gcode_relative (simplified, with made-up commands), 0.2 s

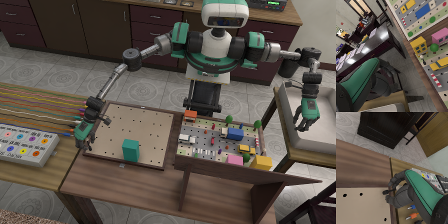R 666 -543 870, -4 2 -100, 86 -51 -4, 26, tips 15 26 124, 24 67 125, 6 67 125, -10 40 66, -21 39 59. L 458 417 1024, 0 0 -100, -99 -17 0, 25, tips 15 -27 124, 24 -67 125, 7 -67 125, -10 -40 66, -22 -39 60. Base. Camera 1218 -101 1790, -68 -8 -73, -17 98 5

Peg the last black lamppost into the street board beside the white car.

T1 G91 G1 X-0.1 Y-0.6 Z-15.5 A0.0 B0.0 C0.0 S15.9
T1 M100 (thumb) 0.0 3.0 0.0
T1 M100 (index) 0.0 -2.0 0.0
T1 M100 (middle) 0.0 -2.0 0.0
T2 G91 G1 X0.0 Y0.0 Z0.0 A0.0 B0.0 C0.0 S26.0
